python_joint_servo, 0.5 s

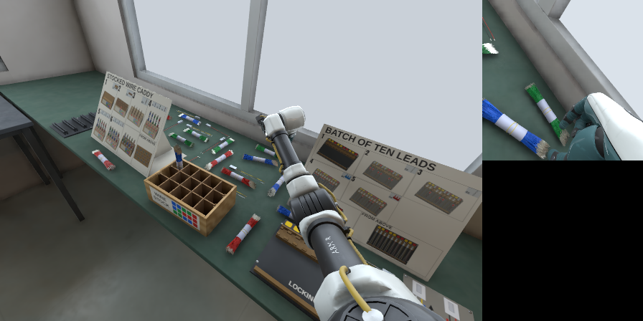R joints 51 44 60 15 -76 28, 550 -665 856, 0 0 -100, 63 -77 0, 19, tips 15 23 125, 15 71 126, 7 43 74, -10 40 66, -21 39 60. Torso joints 231. Base. Head -40 32. Camera 131 -64 1338, 57 -55 -61, -64 -77 9
arm.servo_j([0.893, 0.772, 1.042, 0.262, -1.332, 0.488])
arm.gripper.move(0.019)
arm.move_thumb(0.015, 0.023, 0.125)
arm.move_index(0.015, 0.071, 0.126)
arm.move_middle(0.007, 0.043, 0.074)
arm.move_ring(-0.010, 0.040, 0.066)
arm.move_little(-0.021, 0.039, 0.060)
torso.move(0.231)
base.move(0.000, 0.000, 0.000)
head.move(-0.700, 0.551)

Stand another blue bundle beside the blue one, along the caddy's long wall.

arm.servo_j([0.814, 0.760, 1.057, 0.249, -1.277, 0.557])
arm.gripper.move(0.020)
arm.move_middle(0.007, 0.044, 0.074)
arm.move_little(-0.022, 0.039, 0.060)
head.move(-0.698, 0.551)
